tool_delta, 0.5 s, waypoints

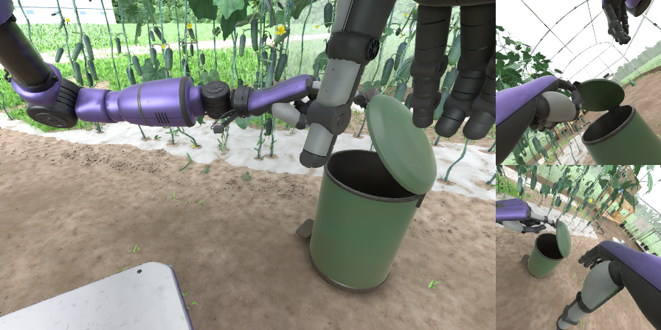R 157 108 268, 0 100 0, 88 0 48, 168, tips 26 -19 216, 37 182 218, 7 183 219, -22 184 213, -49 181 180. L 229 262 627, 78 60 -17, -59 80 12, 0, tips 57 -137 166, 50 -192 212, 9 -70 112, -17 -66 103, -38 -66 96. Camera 688, 0 51 86, 100 0 0

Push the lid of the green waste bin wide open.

R500500500500500500500t500500500i500500500m500500500r500500500l500500500 L547411541512501501500t500500500i500499499m500500500r500500500l500500500
